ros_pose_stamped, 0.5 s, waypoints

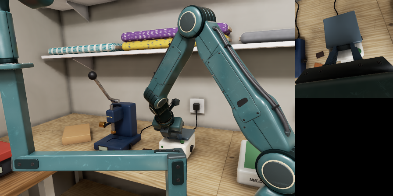R 455 125 955, 55 -35 -75, -54 -84 0, 40. Camera -358 304 1288, 98 -9 -20, -10 -99 -4
pose: {position: {x: 0.4552, y: 0.1248, z: 0.9551}, orientation: {x: 0.898, y: -0.264, z: 0.337, w: 0.098}}
gripper: {position: 0.0398}

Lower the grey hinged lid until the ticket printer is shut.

pose: {position: {x: 0.4524, y: 0.1289, z: 0.9600}, orientation: {x: 0.901, y: -0.265, z: 0.330, w: 0.096}}
gripper: {position: 0.0548}
